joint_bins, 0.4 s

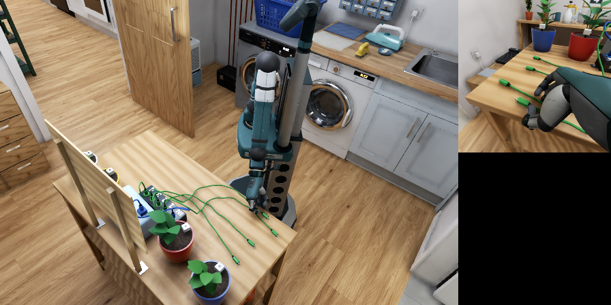R joints -89 22 137 -30 51, 34 496 23, -46 39 -80, 64 77 0, 13, tips 17 27 106, 17 67 108, 6 44 74. Torso joints 517. Base. Camera 170 1245 1038, 1 -73 -69, -100 -6 4

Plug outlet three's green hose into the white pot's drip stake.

124 142 120 122 128 36 128 128 128 128 128 128 128 128 128 128 128 128 128
